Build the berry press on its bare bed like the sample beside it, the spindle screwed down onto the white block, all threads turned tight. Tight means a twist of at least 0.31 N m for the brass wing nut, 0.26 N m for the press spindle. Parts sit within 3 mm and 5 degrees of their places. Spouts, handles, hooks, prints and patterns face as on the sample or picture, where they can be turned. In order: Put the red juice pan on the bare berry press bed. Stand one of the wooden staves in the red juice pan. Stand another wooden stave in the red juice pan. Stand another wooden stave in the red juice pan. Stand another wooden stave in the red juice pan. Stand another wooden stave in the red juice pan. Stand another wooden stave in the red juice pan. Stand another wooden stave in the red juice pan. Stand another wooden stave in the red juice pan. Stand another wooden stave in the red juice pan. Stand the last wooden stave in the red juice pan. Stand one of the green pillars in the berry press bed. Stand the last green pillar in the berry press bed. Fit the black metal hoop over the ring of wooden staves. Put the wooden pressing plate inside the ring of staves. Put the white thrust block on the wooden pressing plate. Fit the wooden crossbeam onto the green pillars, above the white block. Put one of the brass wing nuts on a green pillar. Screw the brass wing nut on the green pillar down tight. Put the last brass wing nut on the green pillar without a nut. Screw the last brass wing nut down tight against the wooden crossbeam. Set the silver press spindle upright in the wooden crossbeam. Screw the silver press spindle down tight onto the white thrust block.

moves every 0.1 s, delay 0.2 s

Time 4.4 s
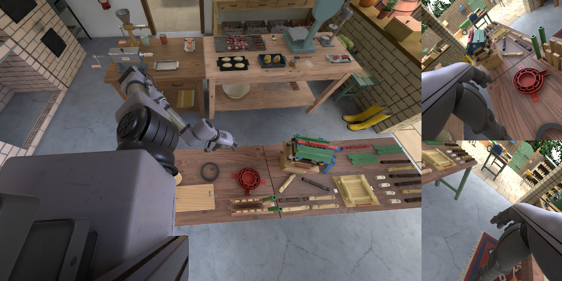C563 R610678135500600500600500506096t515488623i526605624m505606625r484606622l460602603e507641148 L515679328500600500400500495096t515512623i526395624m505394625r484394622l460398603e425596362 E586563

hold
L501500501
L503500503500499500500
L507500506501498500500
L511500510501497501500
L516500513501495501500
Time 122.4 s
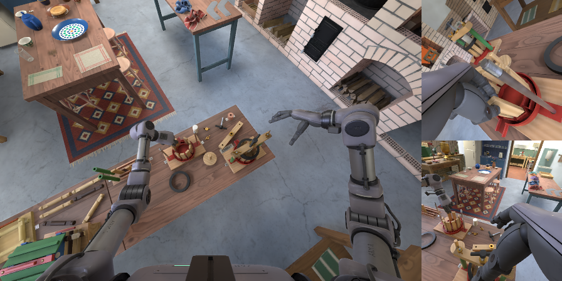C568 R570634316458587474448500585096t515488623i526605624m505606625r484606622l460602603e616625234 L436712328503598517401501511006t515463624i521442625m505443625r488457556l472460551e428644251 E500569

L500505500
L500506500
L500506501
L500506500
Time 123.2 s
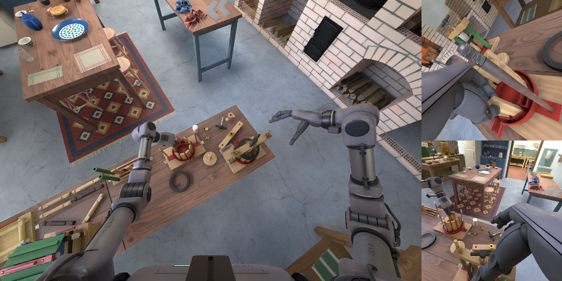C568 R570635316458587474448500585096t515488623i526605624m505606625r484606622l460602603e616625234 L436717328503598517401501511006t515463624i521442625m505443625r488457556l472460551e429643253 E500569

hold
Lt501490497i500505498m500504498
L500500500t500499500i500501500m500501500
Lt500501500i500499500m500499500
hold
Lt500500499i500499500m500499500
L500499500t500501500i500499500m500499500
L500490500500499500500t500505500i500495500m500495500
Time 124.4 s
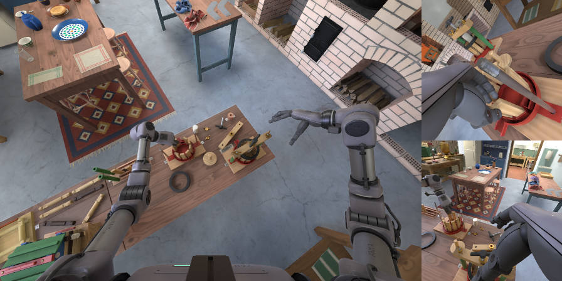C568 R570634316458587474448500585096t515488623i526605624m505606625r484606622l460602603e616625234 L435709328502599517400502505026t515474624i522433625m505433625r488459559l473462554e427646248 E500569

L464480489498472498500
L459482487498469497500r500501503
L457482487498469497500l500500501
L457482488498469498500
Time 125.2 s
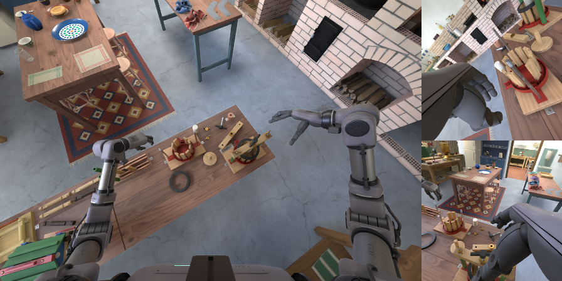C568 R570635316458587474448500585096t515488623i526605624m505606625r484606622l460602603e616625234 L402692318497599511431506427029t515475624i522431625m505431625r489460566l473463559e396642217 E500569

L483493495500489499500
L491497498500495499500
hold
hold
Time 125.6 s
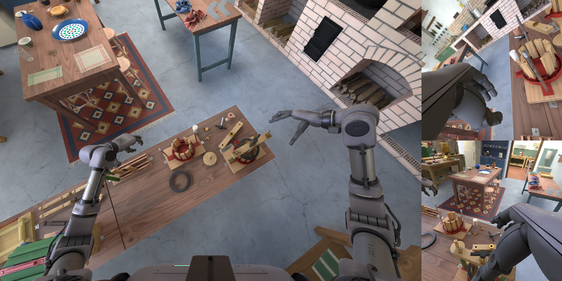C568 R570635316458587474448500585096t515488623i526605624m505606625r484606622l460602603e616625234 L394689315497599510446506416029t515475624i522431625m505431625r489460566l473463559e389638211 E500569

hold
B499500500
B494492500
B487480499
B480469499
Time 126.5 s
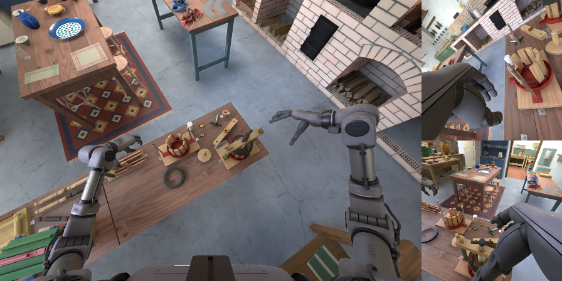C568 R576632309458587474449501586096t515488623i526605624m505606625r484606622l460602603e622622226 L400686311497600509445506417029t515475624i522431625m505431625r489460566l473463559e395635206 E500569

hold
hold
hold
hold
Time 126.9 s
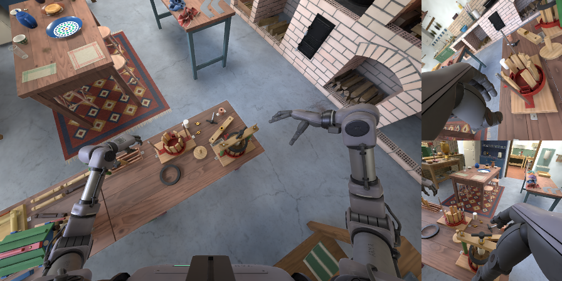C568 R572631311458587475449500586096t515488623i526605624m505606625r484606622l460602603e617621229 L396685313497599510445506417029t515475624i522431625m505431625r489460566l473463559e389634209 E500569

hold
L493503498500496500500
L484507496499491499500
L475511493499484499500
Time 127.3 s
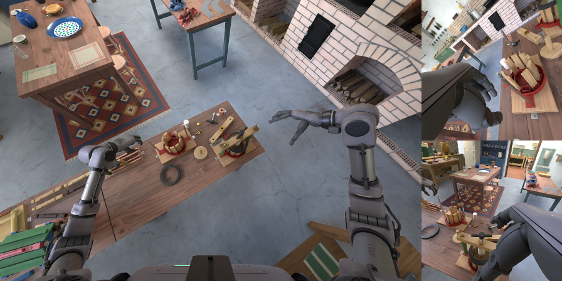C568 R572631311458587475449500586096t515488623i526605624m505606625r484606622l460602603e617621229 L396685313497599510445506417029t515475624i522431625m505431625r489460566l473463559e389634209 E500569

L469514491499478499500
L465517489498474498500
L461518489498471498500
L460518489498471498500
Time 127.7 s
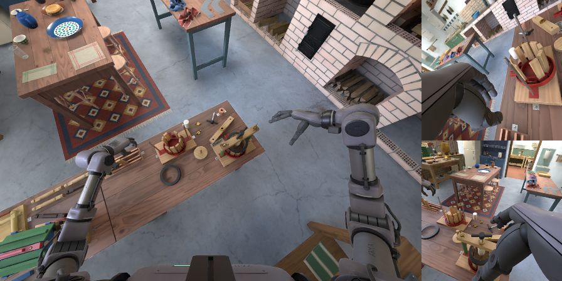C568 R572631311458587475449500586096t515488623i526605624m505606625r484606622l460602603e617621229 L385690310497600507469505405029t515475624i522431625m505431625r489460566l473463559e387632204 E500569

L460519489498470498500
L460518489498471499500
L461519489498471499500
L467520491499474499500
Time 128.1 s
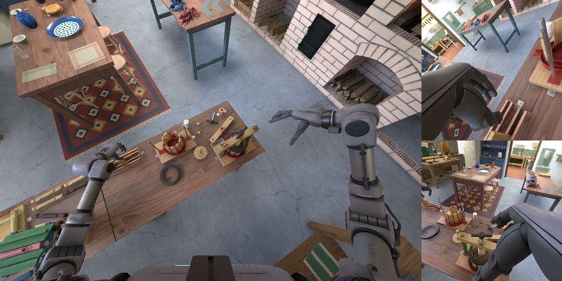C568 R572631311458587475449500586096t515488623i526605624m505606625r484606622l460602603e617621229 L367698305499600502513502401029t515475624i522431625m505431625r489460566l473463559e388632202 E500569

L475522493499479499500
L486521496499486500500
L496517499499493501500
L500510500500497501500
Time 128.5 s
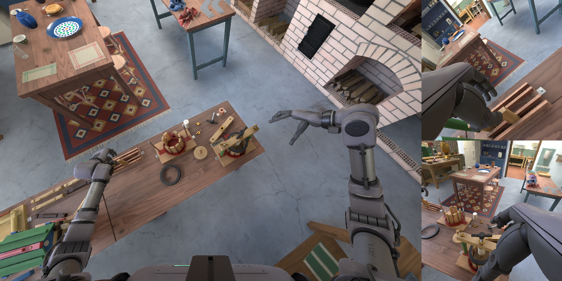C568 R572631311458587475449500586096t515488623i526605624m505606625r484606622l460602603e617621229 L354707301501600500546500411029t515475624i522431625m505431625r489460566l473463559e392636206 E500569

hold
hold
hold
hold
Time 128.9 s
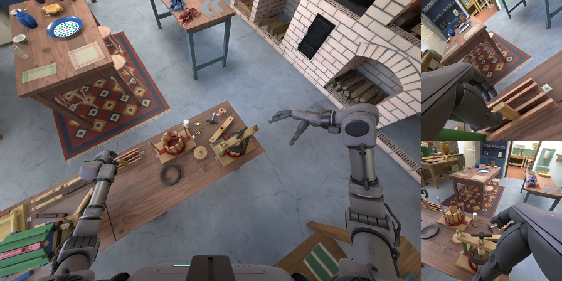C568 R572631311458587475449500586096t515488623i526605624m505606625r484606622l460602603e617621229 L354710301500600500550500413029t515475624i522431625m505431625r489460566l473463559e394637207 E500569

hold
L500504500t500497500i500503500m500503500
L500509500500501500500t500495500i500504500m500505500
L501511500i500504500
L500511500t500496500i500505500m500505500
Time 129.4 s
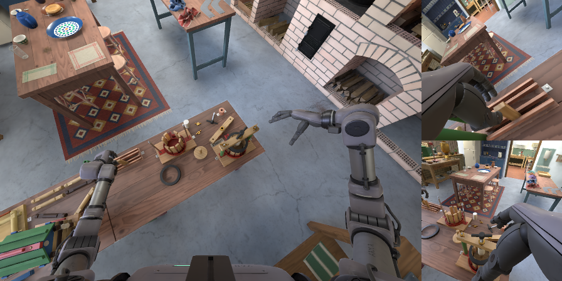C568 R572631311458587475449500586096t515488623i526605624m505606625r484606622l460602603e617621229 L354712301500600500549500413026t515474624i522433625m505433625r489460566l473463559e395638208 E500569

L500511500t500496500i500505500m500505500
L500509500t500496500i500505500m500505500
L500507500t500496500i500505500m500505500
L500505500t500496500i500505500m500505500
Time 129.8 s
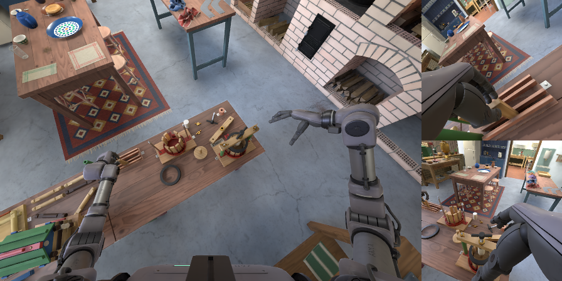C568 R572631311458587475449500586096t515488623i526605624m505606625r484606622l460602603e617621229 L354716301500600500549500413014t515468624i522438625m505439625r489460566l473463559e397639210 E500569

Lt500496500i500505500m500505500
L500501500t500499500i500501500m500501500
Lt501491497i500503498m500503498r500500499l500500499
Lt502483494i500506497m500506496r500500497l500500497
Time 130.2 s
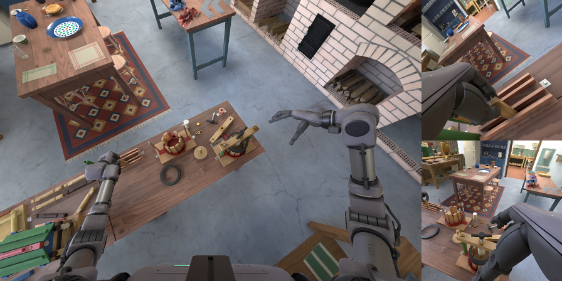C568 R572631311458587475449500586096t515488623i526605624m505606625r484606622l460602603e617621229 L354718301500600500549500413009t515467625i521443626m505444626r489460566l473463559e398639211 E500569

L500499499t503479492i499509496m500509495
L500491500t502481493r500500497
L501481501i499510497r500500497l500500498
L506475504500501500500m500509496l500500498
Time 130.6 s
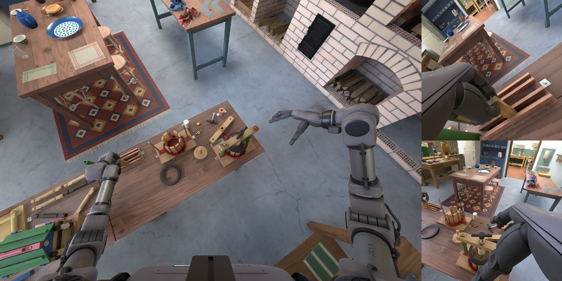C568 R572631311458587475449500586096t515488623i526605624m505606625r484606622l460602603e617621229 L354717301500600500549500413006t515464624i521443625m505444625r489460563l473463557e397639210 E500569

L514473509500502499500r500500497l500500498
L527474517500503499500i499510496l500499498
L538476524500504500500r500499497l500499498
L545477529500505500500
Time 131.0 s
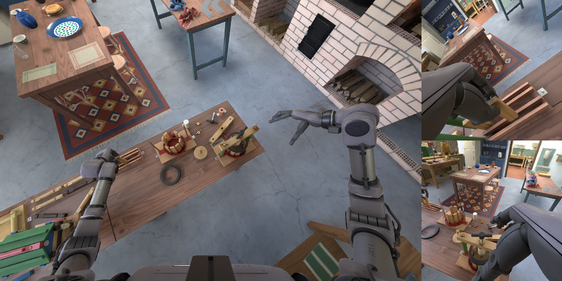C568 R572631311458587475449500586096t515488623i526605624m505606625r484606622l460602603e617621229 L360705305500600500547500412006t515464624i521443625m505444625r489460559l473462554e395638207 E500569

L547476530499505500500r500499498l500499498
L548475531499505500500
L548476530500505499500
L547476530500505499500r500499499l500499499
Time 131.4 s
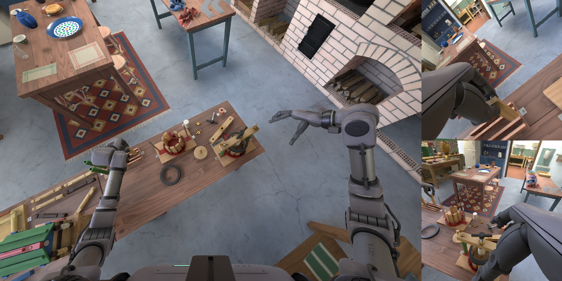C568 R572631311458587475449500586096t515488623i526605624m505606625r484606622l460602603e617621229 L381695318499600499540500408006t515464624i521443625m505444625r488458557l473461552e406644215 E500569

L548475531500505500500
L547476530500505500500
L548476530500505500500
L546477530500505500500
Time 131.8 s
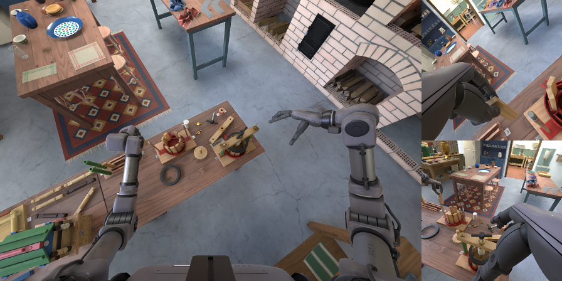C568 R572631311458587475449500586096t515488623i526605624m505606625r484606622l460602603e617621229 L402684331500600500533500406006t515464624i521443625m505444625r488458556l472460551e423647229 E500569

L547477530500505500500
L543485527500504499500
L538496523500504499500
L528510518500503500500
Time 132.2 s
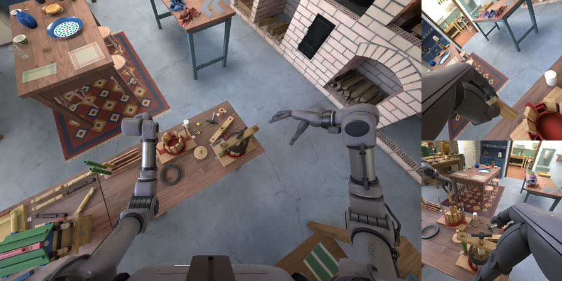C568 R572631311458587475449500586096t515488623i526605624m505606625r484606622l460602603e617621229 L422675343500600500527500404006t515464624i521443625m505444625r488457556l472460551e440645242 E500569

L521523514500503500500
L513538508500503500500
L507549504500504500500
L502550501500504500500
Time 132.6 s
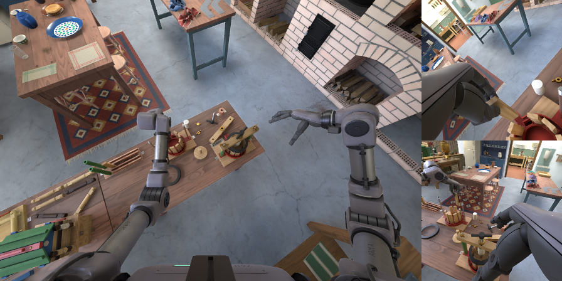C568 R572631311458587475449500586096t515488623i526605624m505606625r484606622l460602603e617621229 L431685350500600499522499402006t515464624i521443625m505444625r488457556l472460551e447642247 E500569

L499545500501503500500
L498532499
L499521499
L500510500500501500500
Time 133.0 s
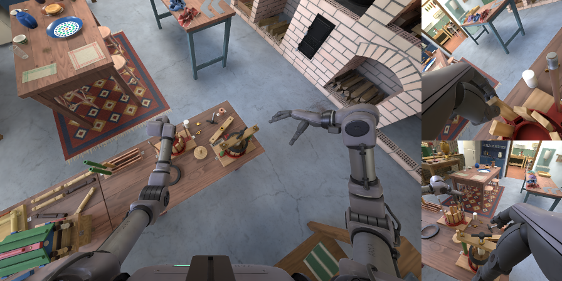C568 R572631311458587475449500586096t515488623i526605624m505606625r484606622l460602603e617621229 L432703350500600499517499402006t515464624i521443625m505444625r488457556l472460551e446642247 E500569

L500503500
L499500500500500500500
hold
L500500499
L501501497501500500500
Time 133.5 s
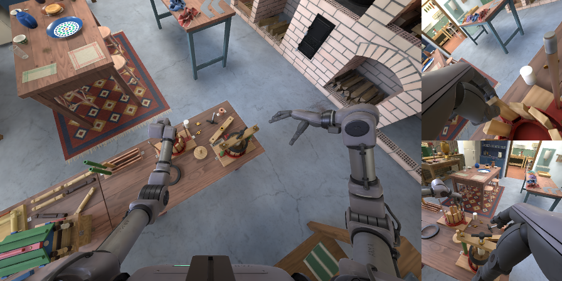C568 R572631311458587475449500586096t515488623i526605624m505606625r484606622l460602603e617621229 L432706350500600499517499401006t515464624i521443625m505444625r488457556l472460551e446642248 E500569

L501501495502500500500
L501502495502500500500
L500502497
L500504499
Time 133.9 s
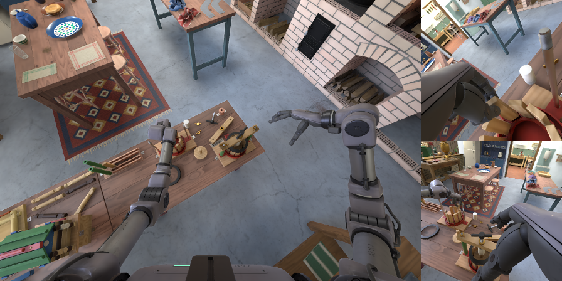C568 R572631311458587475449500586096t515488623i526605624m505606625r484606622l460602603e617621229 L432706348500600501517501401006t515464624i521443625m505444625r488457556l472460551e446643245 E500569

L500504500
L500505500
L500505500
L500505500
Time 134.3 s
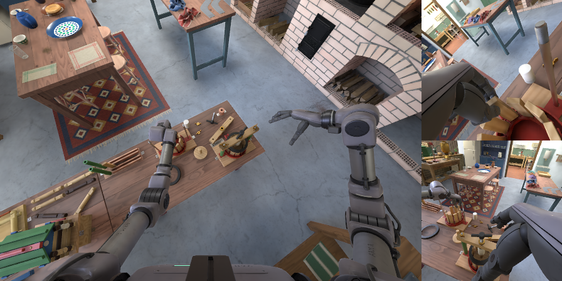C568 R572631311458587475449500586096t515488623i526605624m505606625r484606622l460602603e617621229 L432708348500600501517501401006t515464624i521443625m505444625r488457556l472460551e446643245 E500569

L500506500
L500506500
L500506500
L500505500
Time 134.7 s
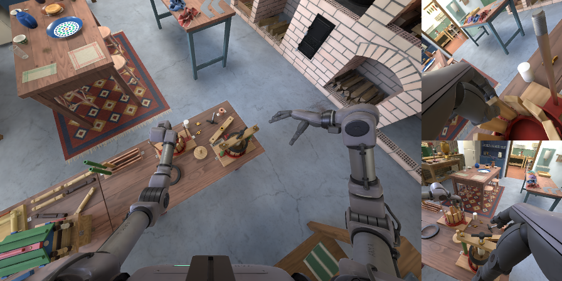C568 R572631311458587475449500586096t515488623i526605624m505606625r484606622l460602603e617621229 L432711348500600501517501401006t515464624i521443625m505444625r488457556l472460551e446643246 E500569

L500505500
L500504500
hold
hold
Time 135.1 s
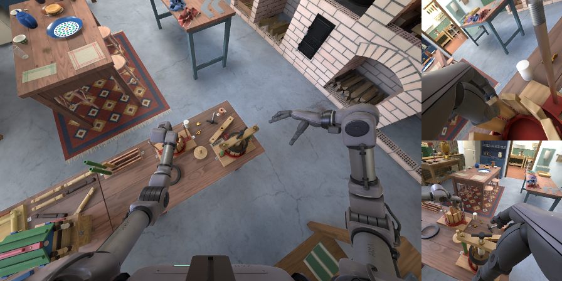C568 R572631311458587475449500586096t515488623i526605624m505606625r484606622l460602603e617621229 L432713348500600502517502401006t515464624i521443625m505444625r488457556l472460551e446642247 E500569

Lt503483494i499509497
L500500500t501492498i500504499m500504499
Lt500501500i500499500m500499500
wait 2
L500499500t500500499i500499500m500499500
L500494500t500501500i500498500m500498500
L500487500t500505500i501494500m500493500r500501502l500501501
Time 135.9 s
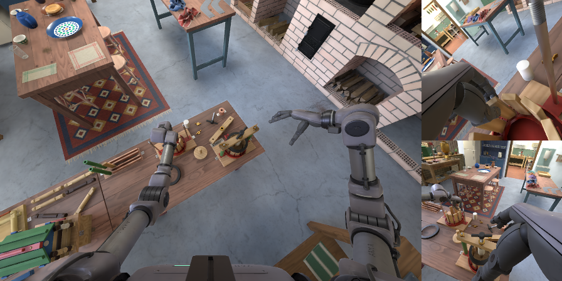C568 R572631311458587475449500586096t515488623i526605624m505606625r484606622l460602603e617621229 L432713348500600501517501401010t514467624i521441625m505442625r488457556l472460551e446643246 E500569

L500481500t500509500i501491500m500490500r500501505l500501504
L500478500i501492500r500501505l500501504
L500482500r500501506l500501505
L500487500r500501505l500501504
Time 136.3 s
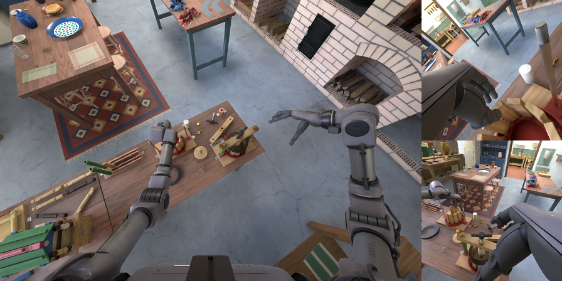C568 R572631311458587475449500586096t515488623i526605624m505606625r484606622l460602603e617621229 L432705348500600502517502401026t514474624i522433625m505433625r488459560l473461554e446644244 E500569

L500493500i500499500r500501504l500501504
hold
Lr500500501
Lr500500501
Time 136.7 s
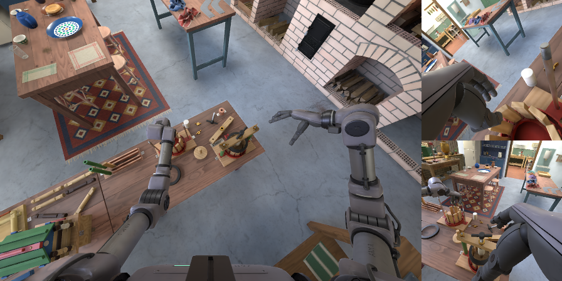C568 R572631311458587475449500586096t515488623i526605624m505606625r484606622l460602603e617621229 L432702348500600501517501401030t514476624i522431625m505431625r489460565l473462559e446644244 E500569

hold
B501505497
B503512492
B505521486
B507530480
B509538475
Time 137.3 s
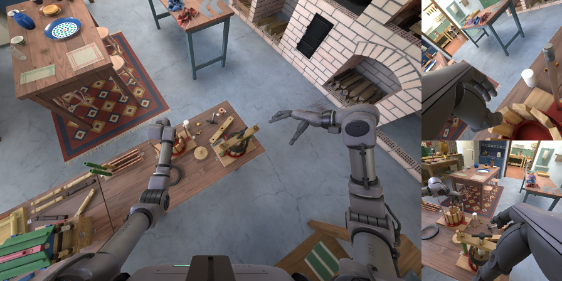C568 R570630312458587475450500586096t515488623i526605624m505606625r484606622l460602603e614620230 L430701351500600501516501401030t514476624i522431625m505431625r489460566l473462559e443643247 E500569

B511545471
B513551467
B514556463
B515560460
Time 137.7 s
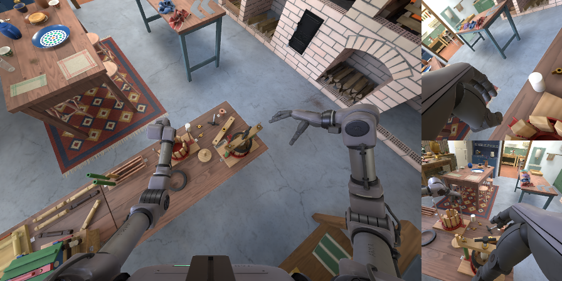C569 R572631309457587476451500587096t515488623i526605624m505606625r484606622l460602603e615622225 L433703350500600501514501401030t514476624i522431625m505431625r489460566l473462559e444645246 E500569

B516563458
B517565456
B518568454
B517566456
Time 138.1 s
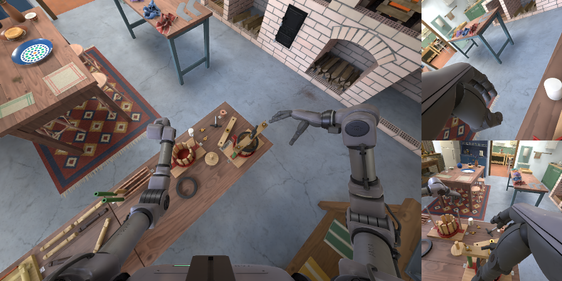C569 R567632308457587476451500587096t515488623i526605624m505606625r484606622l460602603e610622225 L428703349500600501514501401030t514476624i522431625m505431625r489460566l473462559e439645245 E500569

B517567456
B517564458
B515559461
B514555463
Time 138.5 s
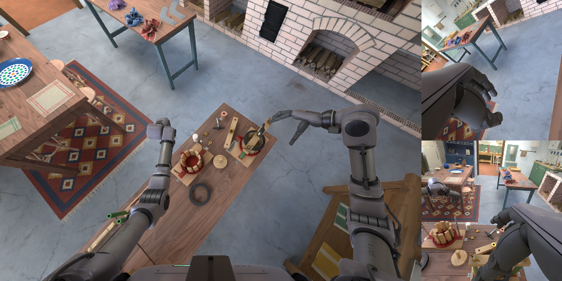C568 R572625313457587476452500588096t515488623i526605624m505606625r484606622l460602603e614615229 L433696355500600501513501401030t514476624i522431625m505431625r489460566l473462559e444638251 E500569

B512549467
B511543472
B509537475
B507529481
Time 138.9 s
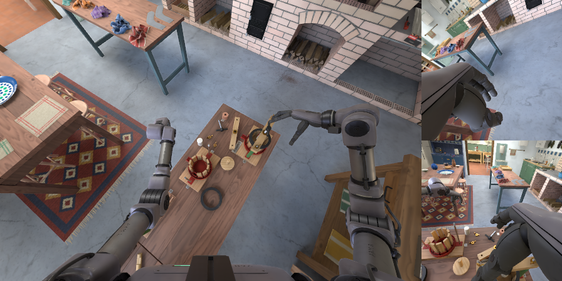C569 R570635313458587475450500587096t515488623i526605624m505606625r484606622l460602603e614625230 L430706352500600501516501401030t514476624i522431625m505431625r489460566l473462559e443648248 E500569

B505520487
B503511493
hold
hold
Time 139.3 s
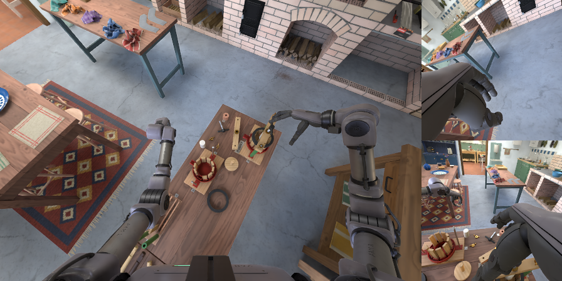C569 R571635307458587475449500586096t515488623i526605624m505606625r484606622l460602603e616626225 L431706344500600501517501401030t514476624i522431625m505431625r489460566l473462559e446648240 E500569

hold
L500500500
hold
hold
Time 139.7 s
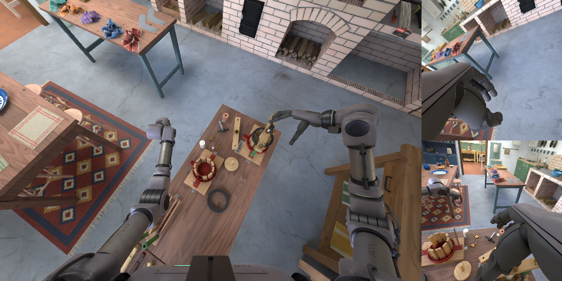C569 R576630310458587474448500585096t515488623i526605624m505606625r484606622l460602603e622621228 L436701346500600501518501402030t514476624i522431625m505431625r489460566l473462559e451643242 E500569

L499500491500503499500
L498500479500508499500
L496502465499514498500
L495502454499520496500
L494501446499524496500
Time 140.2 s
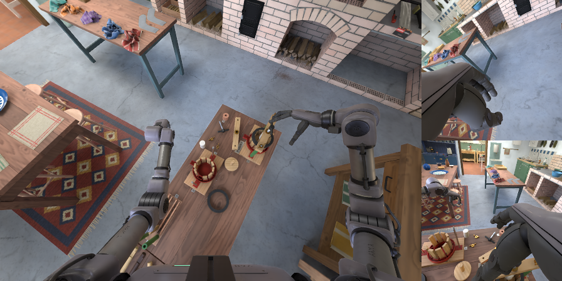C569 R576630310458587474448500585096t515488623i526605624m505606625r484606622l460602603e622621228 L436701340501600501510501400030t514476624i522431625m505431625r489460566l473462559e448647233 E500569

L494501440498527495500
L494501439498528495500
L493501438498529494500
L494501438498528494500
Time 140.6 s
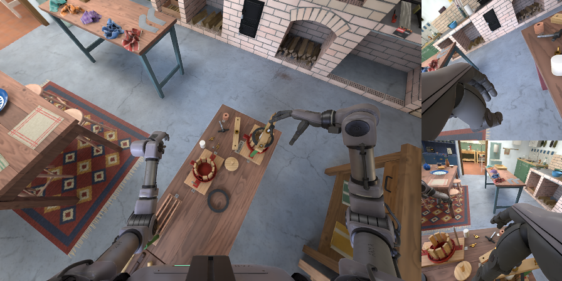C569 R577630310458587474448500585096t515488623i526605624m505606625r484606622l460602603e622621228 L434702316507600498474500403030t514476624i522431625m505431625r489460566l473462559e433650212 E500569

L494501439498527494500
L494502439498528494500
L494501440498528495500
L493501439498528495500
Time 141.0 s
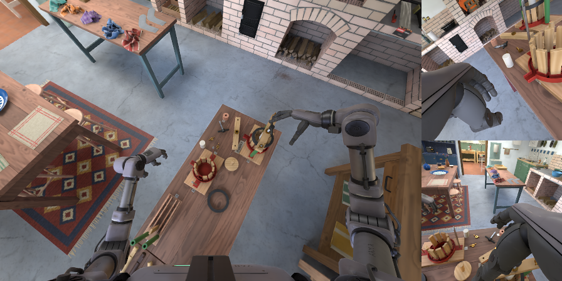C569 R576630310458587474448500585096t515488623i526605624m505606625r484606622l460602603e622621228 L432702289512599492437501422030t514476624i522431625m505431625r489460566l473462559e413644194 E500569

L493502438497528494500
L494502439497527494500
L494501440498527495500
L494501440498527495500
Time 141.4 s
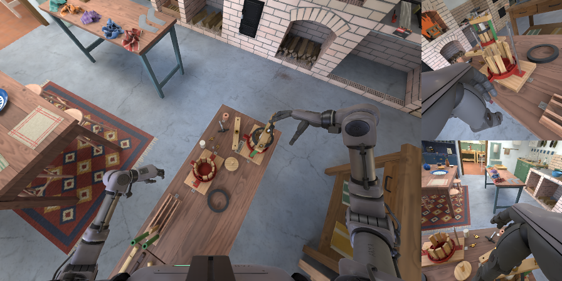C569 R576630310458587474448500585096t515488623i526605624m505606625r484606622l460602603e622621228 L429703262514598484411505455030t514476624i522431625m505431625r489460566l473462559e398632183 E500569

L494502440498527495500
L494502439498528495500
L494502440497528495500
L494502441497527495500
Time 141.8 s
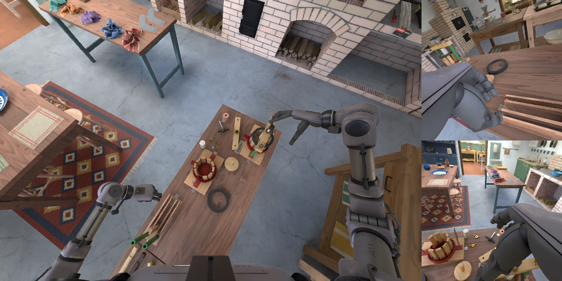C569 R576630310458587474448500585096t515488623i526605624m505606625r484606622l460602603e622621228 L427703235512596477401511494030t514476624i522431625m505431625r489460566l473462559e391624175 E500569

L495503445498525496500
L496506455498520497500
L497511466498516498500
L498514482499510499500
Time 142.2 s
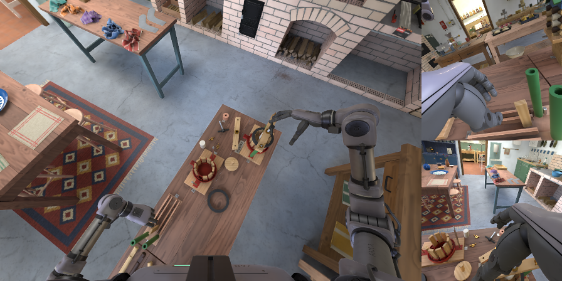C569 R576630310458587474448500585096t515488623i526605624m505606625r484606622l460602603e622621228 L425704211509595470407518532030t514476624i522431625m505431625r489460566l473462559e394622167 E500569

L500515494499505499500
L500510499
hold
hold
